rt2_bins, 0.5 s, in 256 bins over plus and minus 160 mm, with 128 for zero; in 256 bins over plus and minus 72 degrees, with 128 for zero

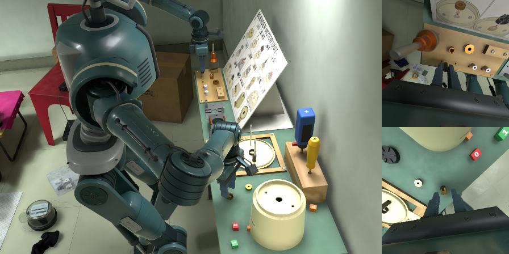R 329 -243 844, 0 0 -100, -61 -79 0, 30. L 325 415 859, 0 1 -100, -2 -100 -1, 12. Base. Camera 217 -1039 1734, 2 78 -63, 99 -8 -7

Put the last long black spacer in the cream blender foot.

0 128 128 128 128 128 128 186 150 44 151 128 128 128 255 128 128 128
